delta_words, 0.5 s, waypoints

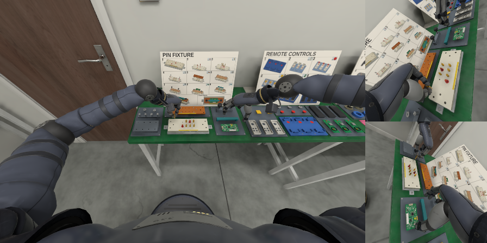R 243 431 373, 0 100 0, -83 0 56, 74, tips 15 2 125, 23 91 125, 7 91 125, -10 40 66, -22 39 59. L -40 457 402, 0 100 0, -70 0 -72, 0, tips 15 -36 124, 16 -54 126, 7 -45 62, -10 -42 56, -22 -42 51. Base. Head 0 52. Camera 1347, 0 79 62, 100 0 0

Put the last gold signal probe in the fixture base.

R right 0 cw 1 open 1t500500499i499500500m499500500r500500500l500500500 L right 39 down 23 tipaway 0 open 1t501490497i501510496m500500500r500500501l500500501 B500500500 E499500
